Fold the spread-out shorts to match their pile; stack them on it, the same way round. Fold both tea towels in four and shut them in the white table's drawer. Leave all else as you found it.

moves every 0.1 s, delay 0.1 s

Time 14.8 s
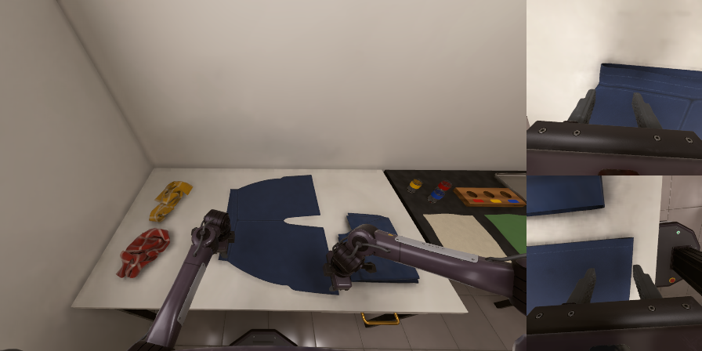C546 R562693303500600500500500400056e616584267 L462693331500600500500500600055e445627242 E500546

hold
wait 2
R498499499
L499499500
hold
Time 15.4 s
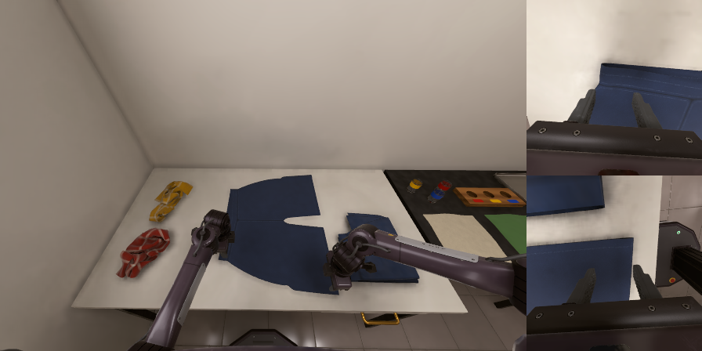C546 R562692303500600500500500400056e616584268 L462692331500600500500500600055e445627242 E500546

hold
hold
R499503499 L499504499
R499508499 L499509499
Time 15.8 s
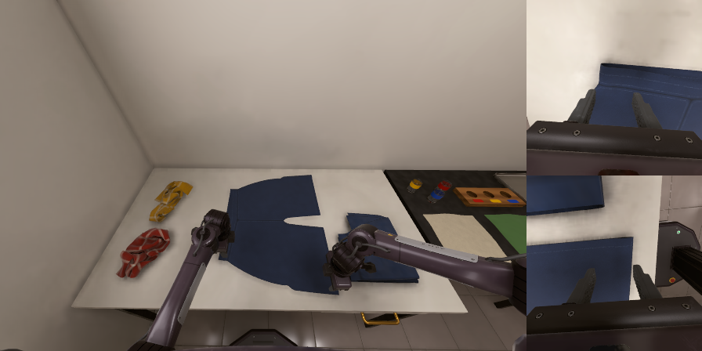C546 R562692303500600500500500400056e616585268 L462692331500600500500500600055e445627242 E500546

R499513498 L498514500
R499517498 L497517500
R500519499 L498519500
R499517500e493506505 L498518500
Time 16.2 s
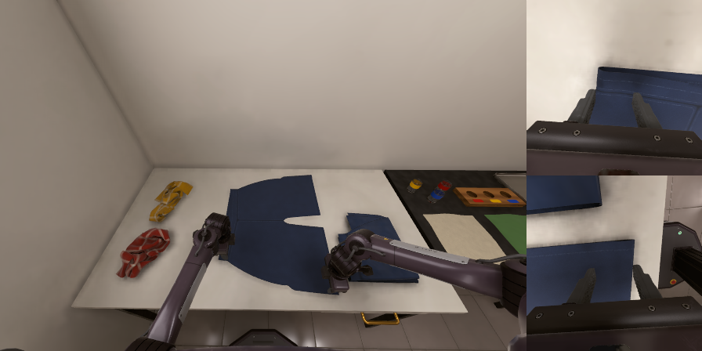C546 R562699303500600500500500400056e614587268 L461699331500600500500500600055e445627243 E500546

R499514499 L498514499
R499510499 L498510499
R500505498 L499505499
L499501499
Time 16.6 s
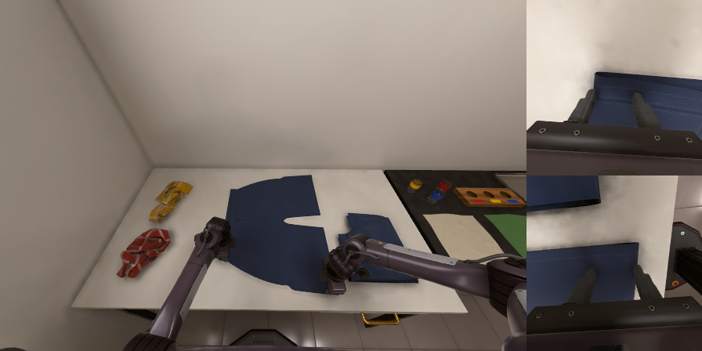C546 R562705303500600500500500400056e612590269 L461705331500600500500500600055e445627245 E500546

hold
hold
R499501499 L499501499
R499503499 L499503499
R499503499 L499504499
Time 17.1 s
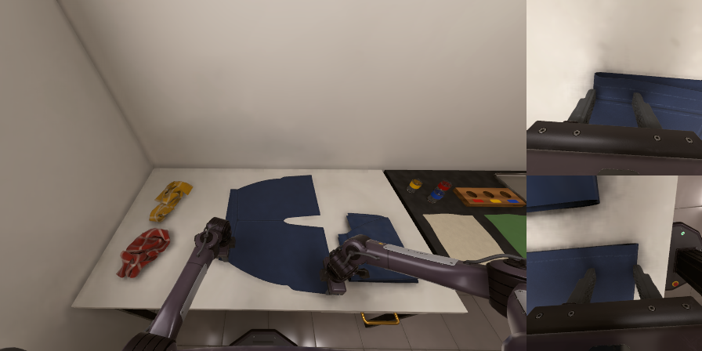C546 R562706303500600500500500400056e612590269 L461706331500600500500500600055e445627245 E500546

R499502499 L500503499
R499501499 L500502499
hold
R499500500500500500497
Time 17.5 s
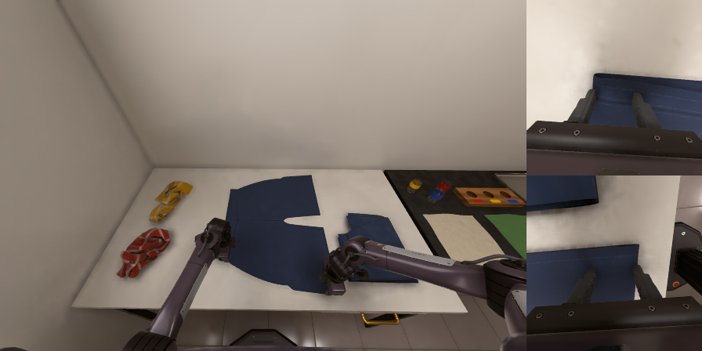C546 R562707303500600500500500400056e611591270 L461707332500600500500500600055e445626246 E500546

R499500500500500500509
R499500499500500500490
hold
hold
hold
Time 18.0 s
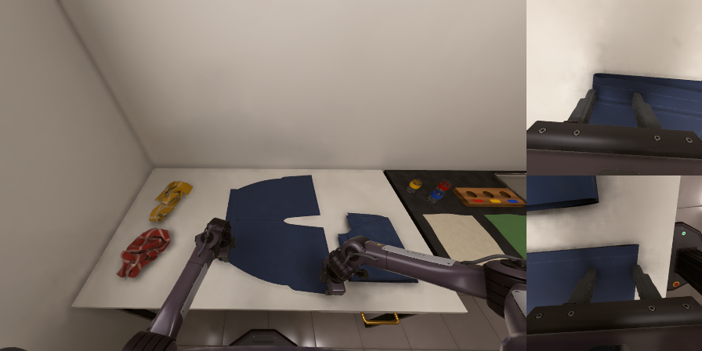C546 R562707303500600500500500400055e611591270 L461707332500600500500500600055e445627246 E500546

hold
R500500499499500500509
hold
hold
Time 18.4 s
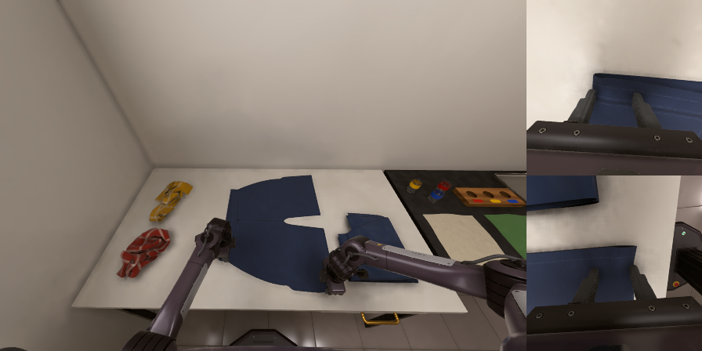C546 R562707303500600500500500400046e611591270 L461707332500600500500500600055e445626246 E500546

hold
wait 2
R499501500500500500497 L499502498500500500497
hold
R500501499
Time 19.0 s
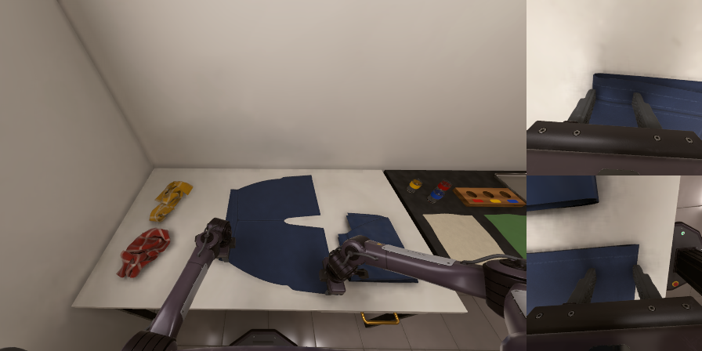C546 R562707303500600500500500400055e611591270 L461707332500600501500499600055e445627246 E500546

R500502499500500500497 L499502499499500500508
L499502498499500500497
R500501498500500499497
hold
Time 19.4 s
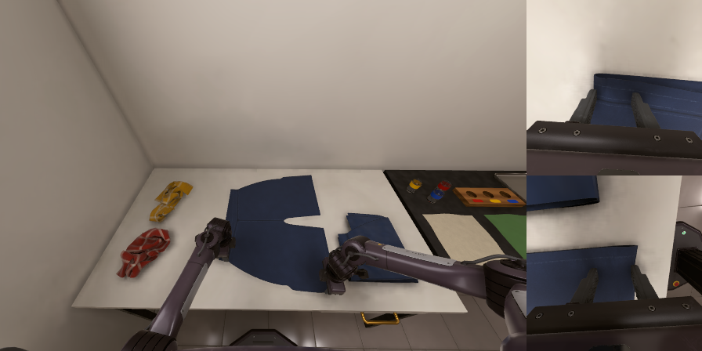C546 R562707303500600500500500400049e611591270 L461707332500600500500500600052e445626246 E500546

R499501498499500500497 L499502498500500500508
L499502498500500500497
R500501499500500500497
hold
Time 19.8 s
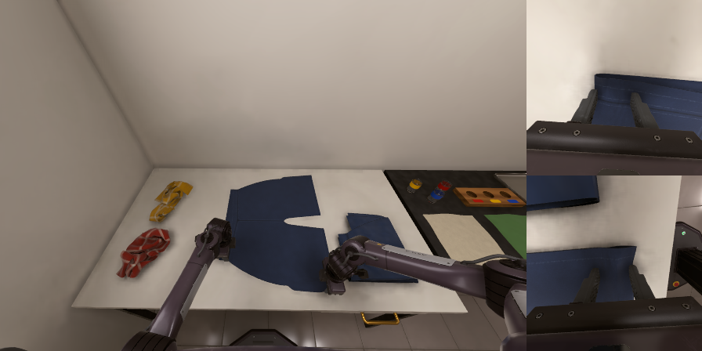C546 R562707303500600500500500400043e611591270 L461707332500600501500499600049e445627246 E500546

R500501498499500500497
L499502498499500500497
R500501498500500499497
L499502498499500500497
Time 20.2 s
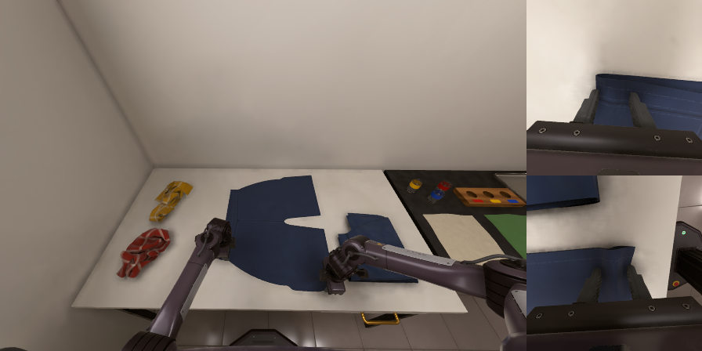C546 R562707303500600500500500400038e611591270 L461707332500600501500499600045e445626246 E500546

R500501498500500500497
L499502497500500500497
R500501498499500500497
L499502498499500500497
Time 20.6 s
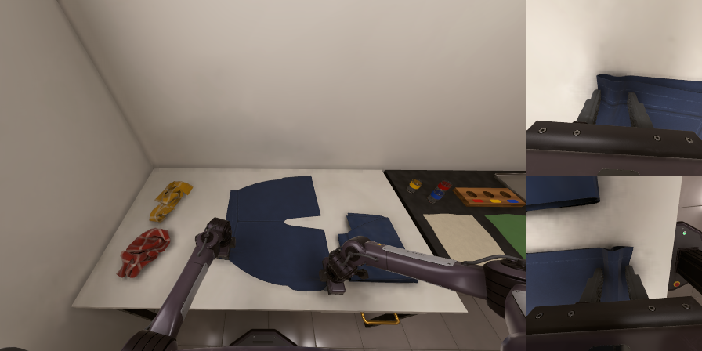C546 R562707303500600501500501400032e611591269 L461707332500600501500499600039e445627246 E500546

R500501498499500500497
L499502498499500500497
R500501498500500499497
L499502497500500500497
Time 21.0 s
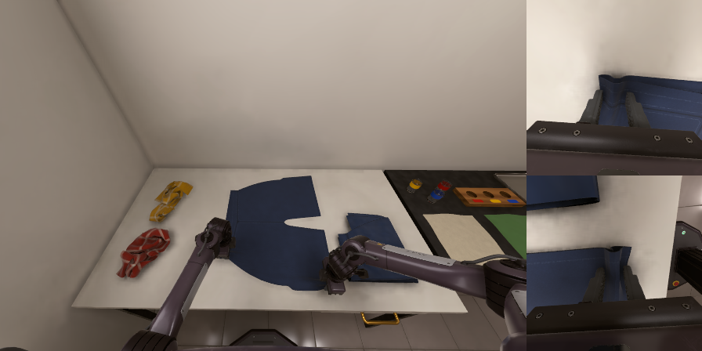C546 R561707303499600500500500400027e611591270 L461707332500600500500500600034e445626246 E500546

R500501498500500500497
L499502497499500500497
R500501498499500500497 L499502497499500500500
L499502498500500500497
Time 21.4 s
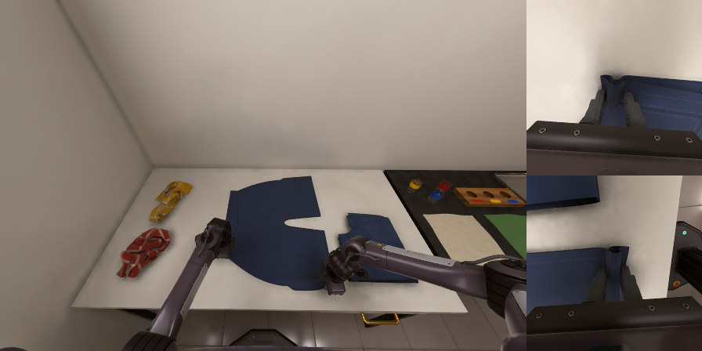C546 R562707303500600501500501400022e611591269 L461707332500600501500499600029e445626246 E500546

R500501498500500499497
L498502498499500500497
R500502498499500500497
R500502498499500500500 L499502498500500500497
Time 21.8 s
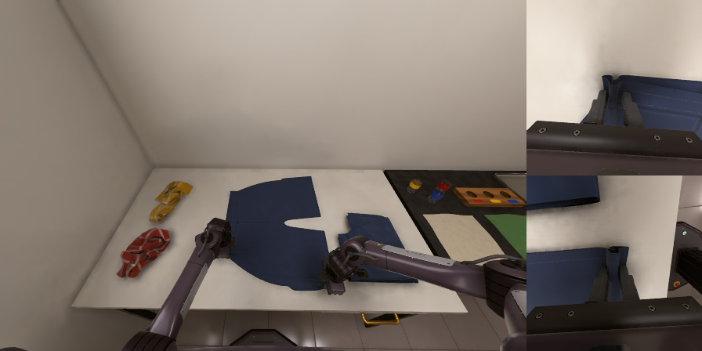C546 R561707303500600501500501400017e611591269 L461707332500600501500499600023e445626246 E500546

R500501498500500499497
L498502497499500500497
hold
R500502497499500500500 L499502498500500500497
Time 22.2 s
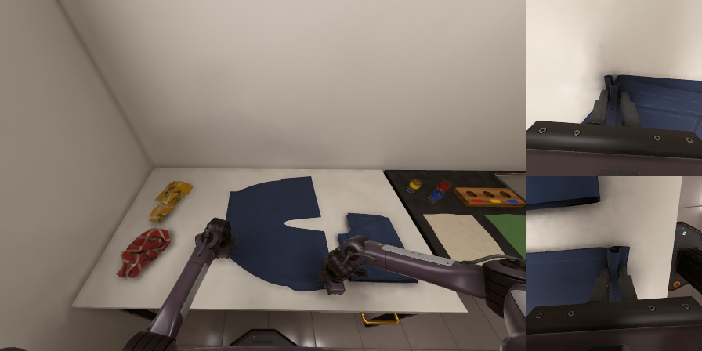C546 R561707303500600501500501400013e611591270 L461707332500600501501499600018e445626246 E500546

hold
L498502497499500500497
hold
R501501498 L498502498499499500497
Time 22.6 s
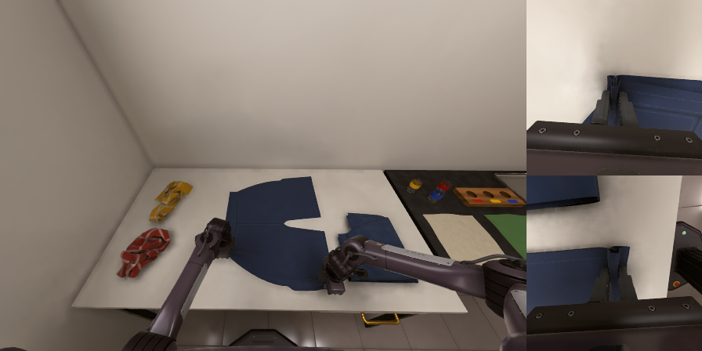C546 R561707303500600500500500400013e611591270 L461707332500600501501499600013e445626246 E500546

R501501498500500500495 L498502498500499501495
R501499498 L499501498
R500497498500500499495 L498500498500500500497
L498500498
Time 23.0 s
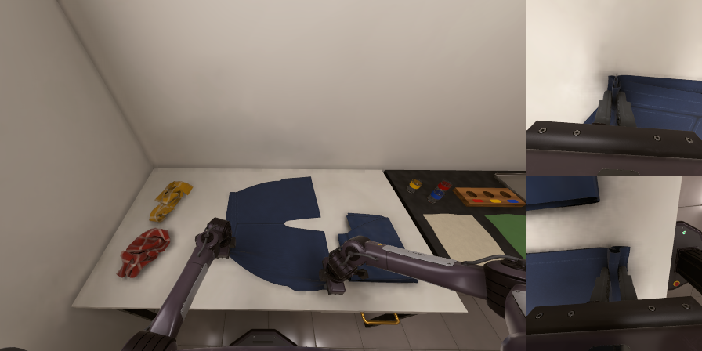C546 R561707303499600501500501400013e611591269 L461707332500600501500499600008e445627246 E500546

hold
R500499499
L498500497499500500497
R500499499500500500496
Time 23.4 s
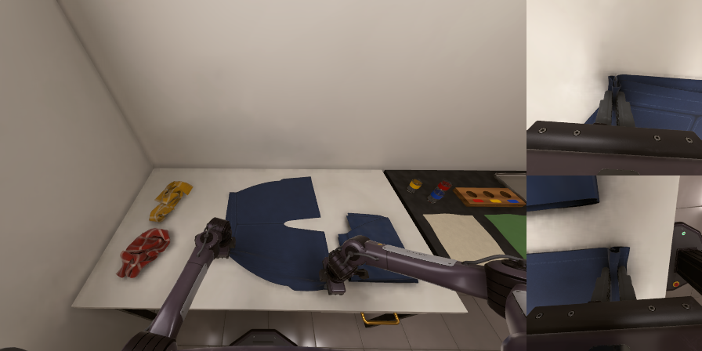C546 R562706303500600500500500400011e611590269 L461706332500600501500499600006e445627245 E500546

L498501498
hold
R499500499
hold
R499497497 L499499497
R499493495 L499497494
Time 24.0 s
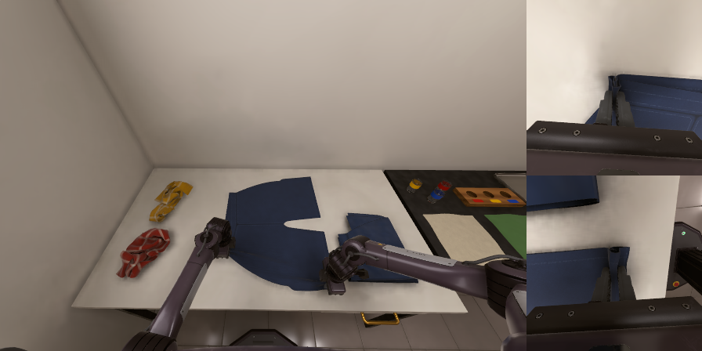C546 R561706303500600500500500400011e611590269 L461706332500600500501500600006e445627246 E500546

R500489492 L499495491
R499486489 L499493489
R499486488 L499491488
R499487488500500500492 L499492487
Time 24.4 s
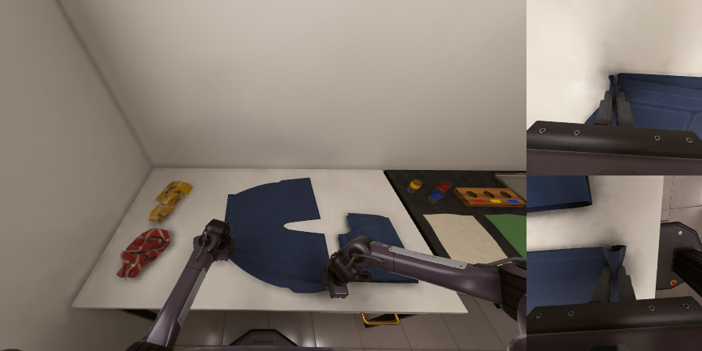C546 R561701299500600501500501400011e614588267 L461704328500600500500500600006e444627242 E500546

R498488488 L499493487
R499488488 L499493487
R499488488 L499493487
R499489487499500500497 L499494487
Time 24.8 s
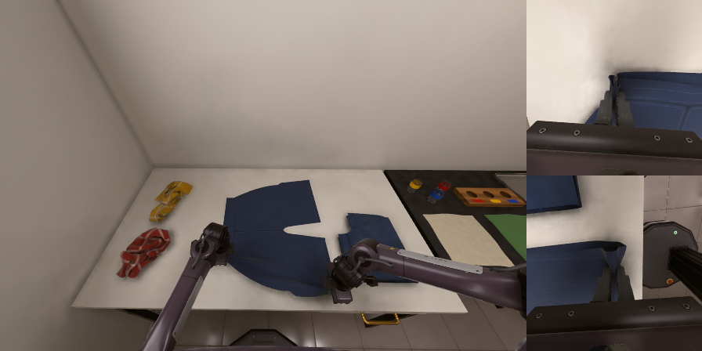C546 R562696294500600501500501400008e617585265 L461701323500600500500500600006e444628236 E500546

R499489486 L499494486
R499489486 L499494485
R499490485 L500494484
R499490485 L500494484
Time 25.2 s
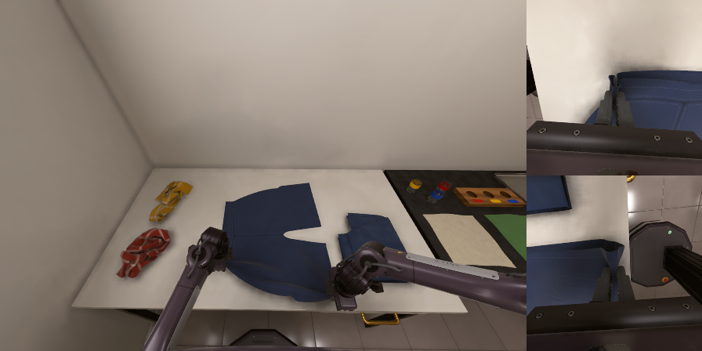C546 R561691289500600500500500400009e620583262 L461698317500600500500500600006e443628230 E500546

R499490485 L499495484
R499491485 L499495483
R499491484 L499495483
R499491484 L498495482
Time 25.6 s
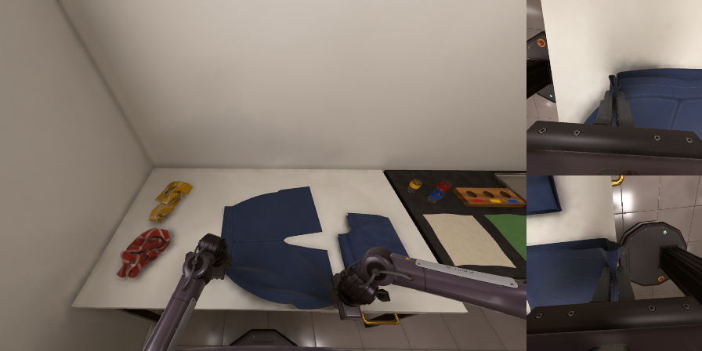C546 R561688283500600500500500400009e622580259 L462696310500600500500500600006e442627223 E500546

R499492484 L498495482
R499492484 L499496483
R499493486 L499497485
R500496490 L499498489
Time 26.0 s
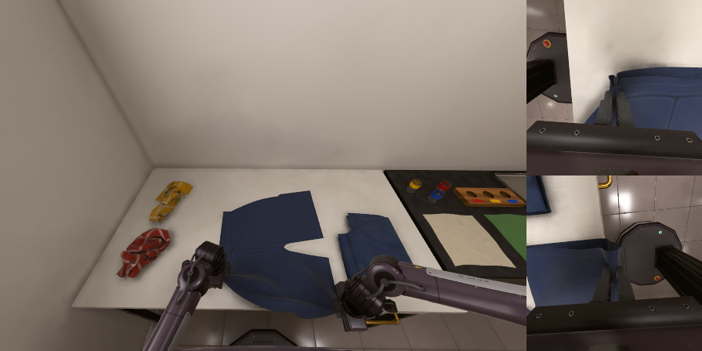C546 R561684276500600500500500400009e624578256 L462694303500600500500500600006e440626217 E500546

R499498495 L499499494
hold
hold
hold
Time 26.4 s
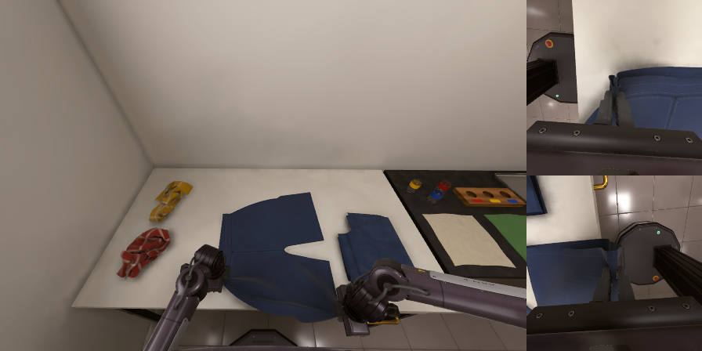C546 R561684275500600500500500400009e625577255 L461694301500600500500500600006e439625214 E500546

hold
hold
R500497504 L499499500
R500494510 L499498503
R499492516500499500500e497498511 L499497505500499500500
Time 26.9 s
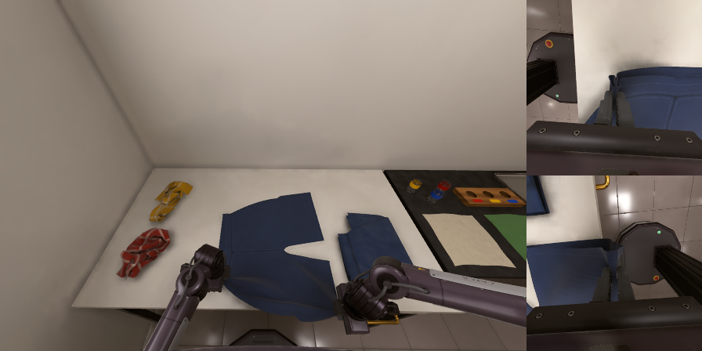C546 R561683276500600500500500400009e625577255 L461694301500600500500500600006e439625214 E500546

R498490521 L499496506
R499488524500499499500 L499496507500499500500
R499488523500499499500 L498496507
R498489522 L498496507500499500500
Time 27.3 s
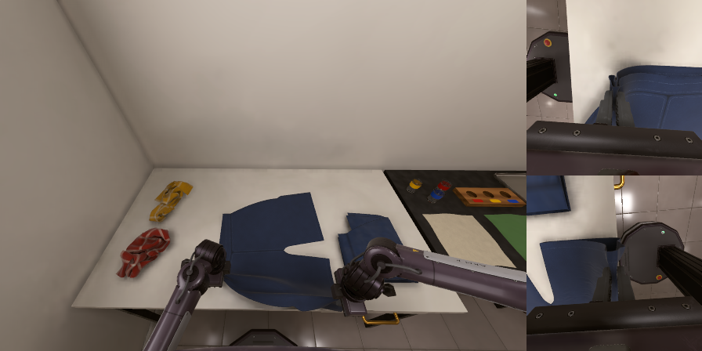C546 R561678286500600500501500400009e624576260 L461692304500600500499500600006e440626216 E500546

R499489523501499500500 L499496506
R499489523 L500496506501499500500
R498489523500499500500 L499496507501499500500
R499488524500499500500 L498496507500499500500
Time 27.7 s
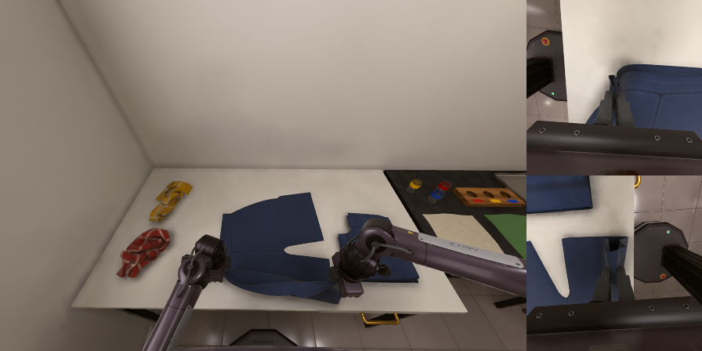C546 R561674296500600500502500400009e622576264 L461691308500600500498500600006e441626219 E500546

R498488523500499500500 L499496506500499500500
R499489523500499500500 L499496507500499500500
R499489523 L499496507500499500500
R499488523500499500500 L499496506500499500500
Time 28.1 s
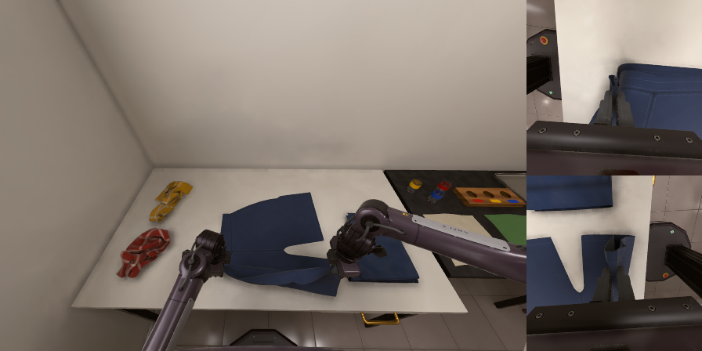C546 R560669307500600500504500400009e619576269 L461689311500600500496500600006e442627222 E500546

R498489522 L499496506500499500500
R498491517501499499500e494495513 L498496505500499500500
R499493512e495494511 L498497503
R499496506e497497506 L499498501
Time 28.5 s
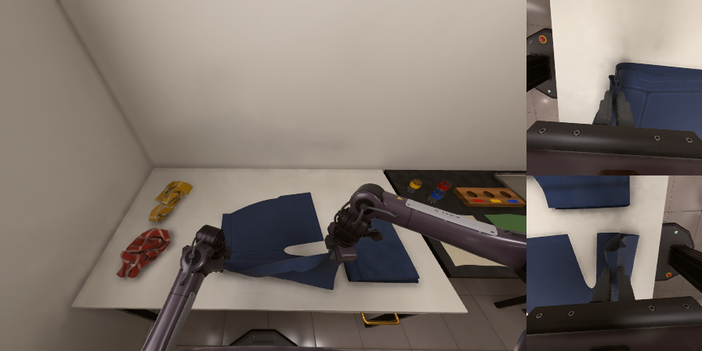C546 R560665315500600500505500400009e617575274 L461688314500600500495500600006e443627224 E500546

R499498501
hold
hold
hold
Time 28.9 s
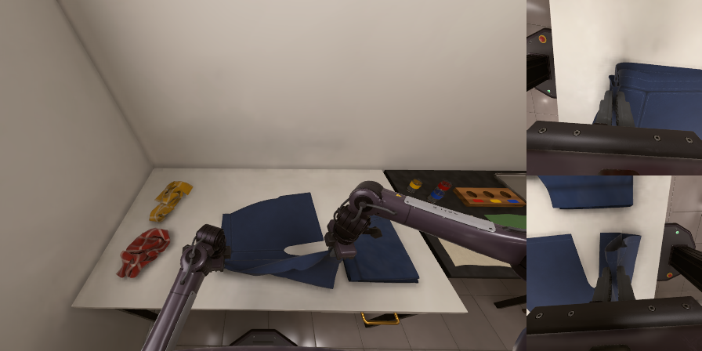C546 R560665317500600500505500400009e616574275 L461687314500600500495500600006e443627225 E500546

hold
hold
hold
hold
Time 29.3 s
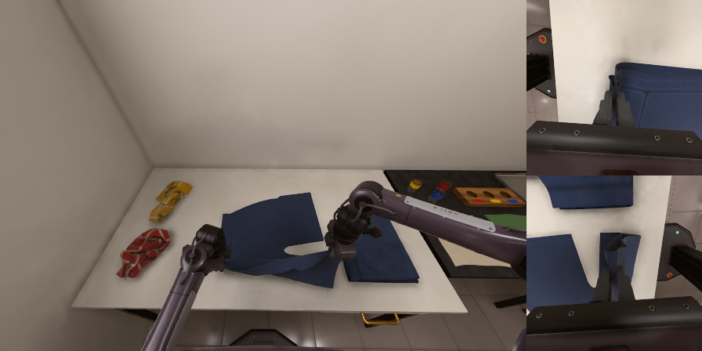C546 R560665317500600500505500400009e616574275 L461687314500600500495500600006e443627225 E500546

B503500500
B512501500
B523501500
R499500503499500500500 B533501500
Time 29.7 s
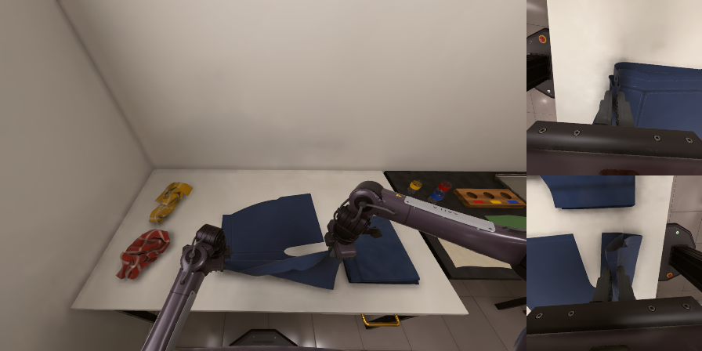C546 R560664318500600501505501400009e616574276 L461687315500600500495500600006e443627226 E500546

B541502500
B544502500
B544502500
B540502500
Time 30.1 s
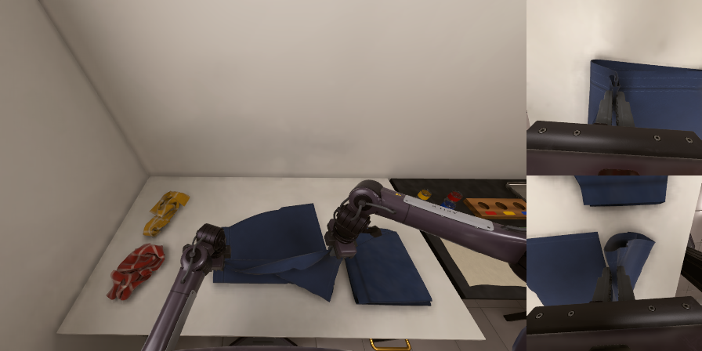C546 R560665317500600500505499400009e616574272 L461688314500600500495500600006e443627222 E500546

B534501500
B524501500
B513501500
hold
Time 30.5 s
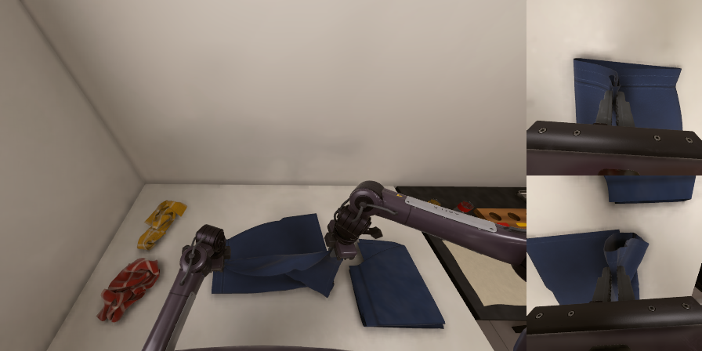C546 R560665315500600500505500400009e616574272 L461687313500600500495500600006e443627222 E500546

hold
hold
hold
hold
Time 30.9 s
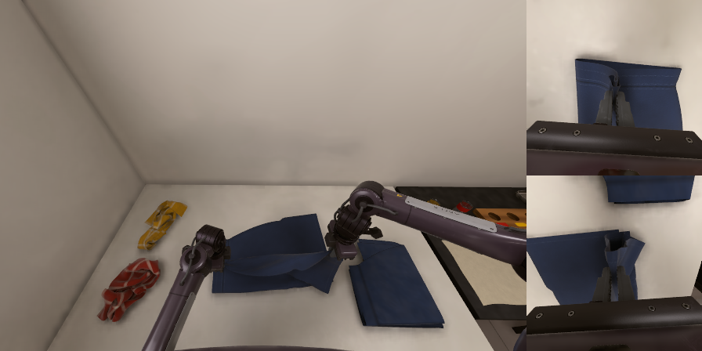C546 R560664317500600500505500400009e616574276 L461687314500600500495500600006e443627226 E500546

hold
hold
hold
hold
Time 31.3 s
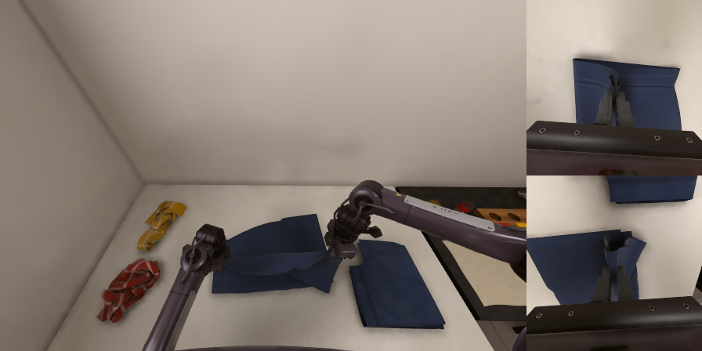C546 R560665317500600500505500400009e616574275 L461687314500600500495500600006e443627225 E500546

hold
hold
hold
hold
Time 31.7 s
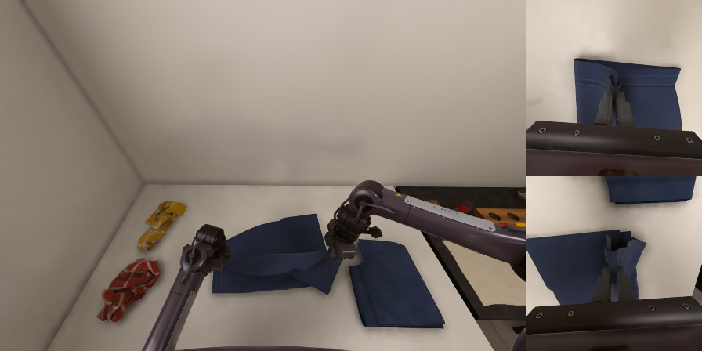C546 R560665317500600500505500400009e616574275 L461687314500600500495500600006e443627225 E500546

hold
hold
hold
hold
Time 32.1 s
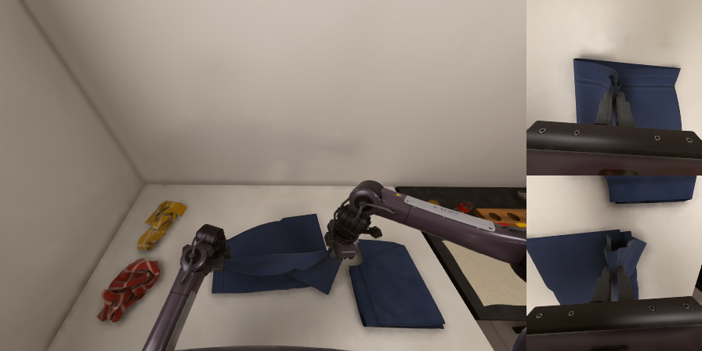C546 R560665317500600500505500400009e616574275 L461687314500600500495500600006e443627225 E500546

hold
L499499499
R499498499e500503501 Le501505502
Re500506501 Le502509502
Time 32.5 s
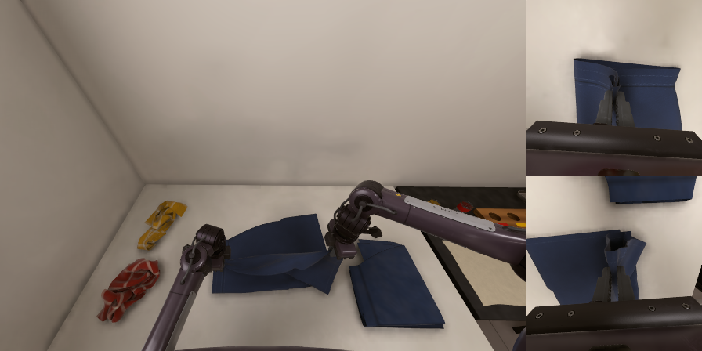C546 R560664317500600500505500400009e616574275 L461687314500600500495500600006e443627225 E500546

Re500507501 L499499499e502511502
Re501508502 Le502513502
Re501510502 Le502516502
Re501512501 Le503518502
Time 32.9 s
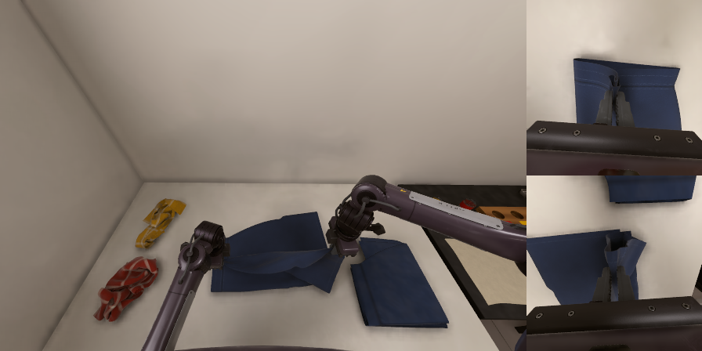C546 R560659317500600500505500400009e617572275 L461682314500600500495500600006e444626225 E500546

R499498499e501512502 Le503519503
Re501509503 Le503520503
Re501503505 Le503521504
Re501500505 Le504521505
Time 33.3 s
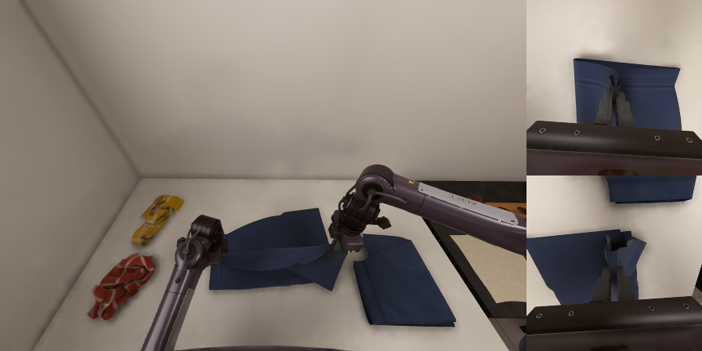C546 R560650317500600500505500400009e618568275 L461673314500600500495500600006e445626225 E500546

Re501500504 Le504521505
Re501500504 Le503521506
Re500501503 Le503521506
R499499499e500502502 Le503520507
